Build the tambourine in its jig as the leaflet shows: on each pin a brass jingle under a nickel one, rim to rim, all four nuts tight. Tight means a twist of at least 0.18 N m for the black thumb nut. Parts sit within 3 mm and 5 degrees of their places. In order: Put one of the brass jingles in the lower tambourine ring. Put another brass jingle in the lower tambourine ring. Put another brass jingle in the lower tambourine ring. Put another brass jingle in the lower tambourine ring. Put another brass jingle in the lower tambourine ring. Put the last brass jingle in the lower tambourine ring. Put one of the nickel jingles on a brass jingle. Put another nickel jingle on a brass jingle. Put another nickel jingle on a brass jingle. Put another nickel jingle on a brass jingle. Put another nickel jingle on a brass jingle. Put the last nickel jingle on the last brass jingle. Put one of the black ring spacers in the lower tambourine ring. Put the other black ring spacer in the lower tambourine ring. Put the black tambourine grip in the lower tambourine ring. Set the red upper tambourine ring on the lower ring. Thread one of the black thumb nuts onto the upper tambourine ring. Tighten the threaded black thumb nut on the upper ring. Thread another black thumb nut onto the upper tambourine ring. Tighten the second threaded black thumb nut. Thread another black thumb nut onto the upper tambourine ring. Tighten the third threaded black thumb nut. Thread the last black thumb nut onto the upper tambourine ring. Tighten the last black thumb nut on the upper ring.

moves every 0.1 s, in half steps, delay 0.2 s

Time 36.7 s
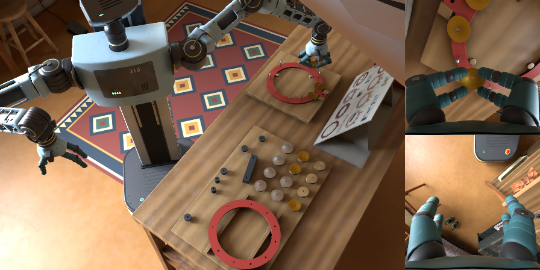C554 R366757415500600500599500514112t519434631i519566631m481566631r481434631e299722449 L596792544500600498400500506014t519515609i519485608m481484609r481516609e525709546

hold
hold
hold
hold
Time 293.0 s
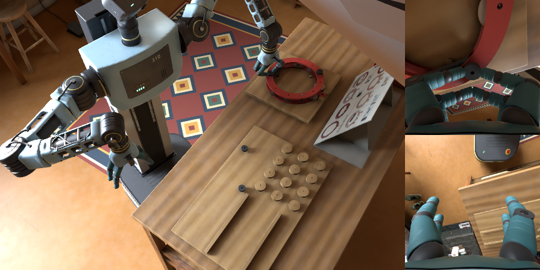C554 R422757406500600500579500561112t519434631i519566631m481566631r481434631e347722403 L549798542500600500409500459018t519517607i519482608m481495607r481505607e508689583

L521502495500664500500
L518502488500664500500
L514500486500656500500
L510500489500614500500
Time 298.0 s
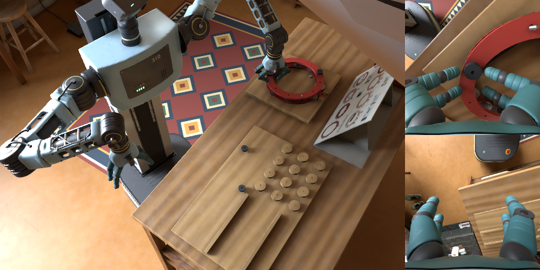C554 R422757406500600500579500561112t519434631i519566631m481566631r481434631e347722403 L552798534499600500597501523034t519525609i519475610m481475609r481524609e512699586

L460456412500426500500
L449474384500410500500
L445488371500402500500
L442496367500400500500
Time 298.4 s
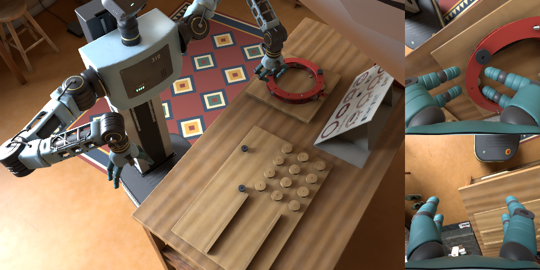C554 R422757406500600500579500561112t519434631i519566631m481566631r481434631e347722403 L549791527499600500590501543034t519525609i519475610m481475610r481525610e512699586

L442500367498398500500
L440500367498398500500
L442500367498396500500
L442500365498396500500
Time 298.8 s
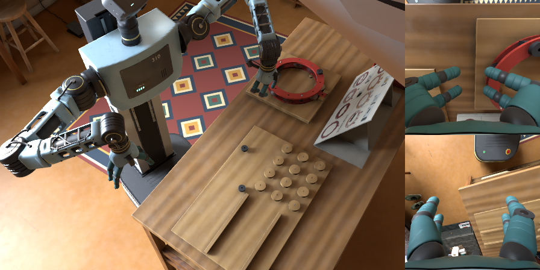C554 R422757406500600500579500561112t519434631i519566631m481566631r481434631e347722403 L541789506499600501556500583034t519525609i519475610m481475610r481525610e524711580

L440502365498396498500
L440506365498398498500
L440514365498398498500e515620332
L441532371498398498500
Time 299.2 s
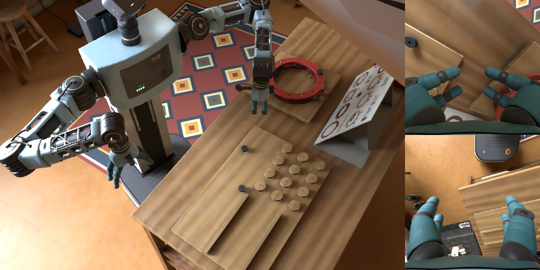C554 R422757406500600500579500561112t519434631i519566631m481566631r481434631e347722403 L532789485499600500504500600034t519525609i519475610m481475610r481525610e535734564

L446550381498400498500
L456568409498410498500
L470576441498424500500
L482560471496448499500
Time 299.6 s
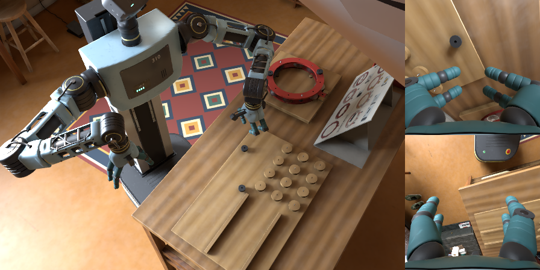C554 R422757406500600500579500561112t519434631i519566631m481566631r481434631e347722403 L524793464500600500451500587034t519525609i519475610m481475610r481525610e536751540

L491538491
hold
hold
hold
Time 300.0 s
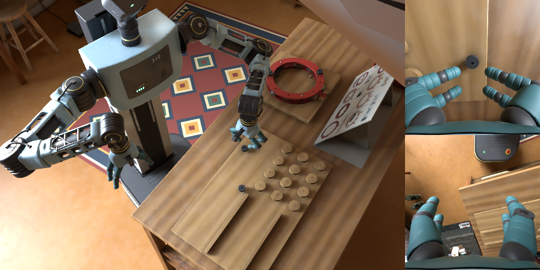C554 R422757406500600500579500561112t519434631i519566631m481566631r481434631e347722403 L520802456500600500425500566034t519525609i519475610m481475610r481525610e533757533

hold
L502508500500510500500
L504514499500520500500
L502518498500530500500
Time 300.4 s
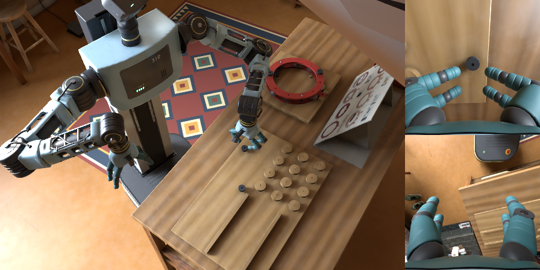C554 R422757406500600500579500561112t519434631i519566631m481566631r481434631e347722403 L520803456500600499424501565034t519525609i519475610m481475610r481525610e533758533

L502522500500530500500
L500528502500524500500
L500532502
L500528502
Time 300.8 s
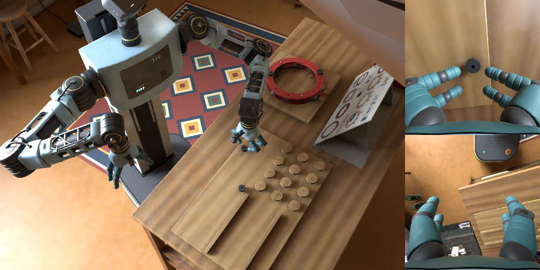C554 R422757406500600500579500561112t519434631i519566631m481566631r481434631e347722403 L521805456500600499434501575034t519525609i519475610m481475610r481525610e533758533

L498522502
hold
hold
hold
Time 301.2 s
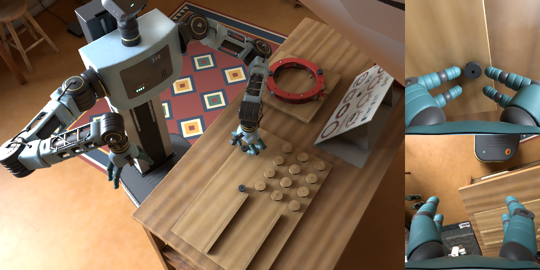C554 R422757406500600500579500561112t519434631i519566631m481566631r481434631e347722403 L521810456500600499437500578034t519525609i519475610m481475610r481525610e532759533

hold
Lt500495500i500504500m500503499r500497499
hold
Lt500495499i500504499m500503499r500497499
Lt500496500i500505500m500506500r500495500
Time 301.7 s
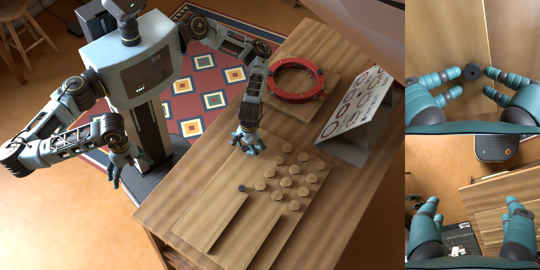C554 R422757406500600500579500561112t519434631i519566631m481566631r481434631e347722403 L521810456500600499437500578030t519523609i519476610m481476610r481524610e532759534

Lm500505500r500495500
Lt500499499i500502499m500502499r500498499
Lt500498498i500504497m500502498r500497498
Lt500496497i500506495m500504496r500496496
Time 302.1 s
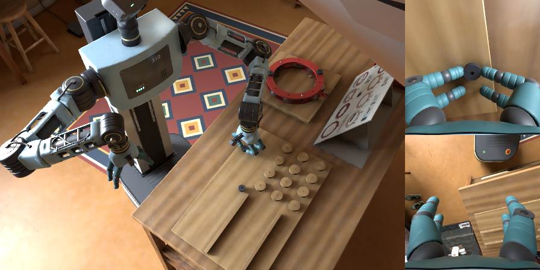C554 R422757406500600500579500561112t519434631i519566631m481566631r481434631e347722403 L521810456500600499437500578022t519519610i519480610m481481609r481519609e532759534

L499498504500498500500i500506496r500496497
L499478504500492500500t500495498i500507497m500504498r500496498
L501454504500480500500
L511422512500452500500
